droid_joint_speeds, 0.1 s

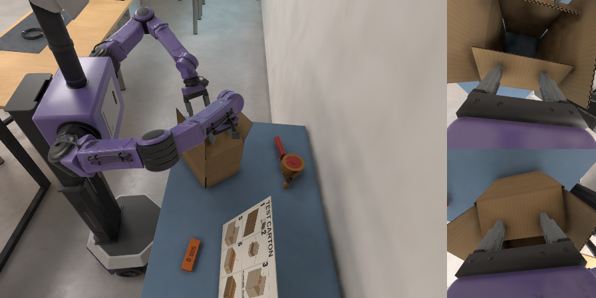R joints 114 21 65 82 100 87 87, 532 -40 271, -9 18 -98, -88 -47 -1, 76. L joints 118 59 63 125 85 59 -16, 455 112 267, 22 -44 -87, -88 -47 1, 76. Torso joints 796. Base. Camera 419 -774 1054, 11 64 -76, 99 -11 6

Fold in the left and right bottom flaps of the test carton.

[0.00, -0.01, 0.00, -0.01, 0.00, 0.00, 0.00, 0.20, 0.00, 0.01, 0.00, 0.00, 0.00, 0.00, -0.01, 0.19, 0.000, 0.000, 0.000, 0.00]
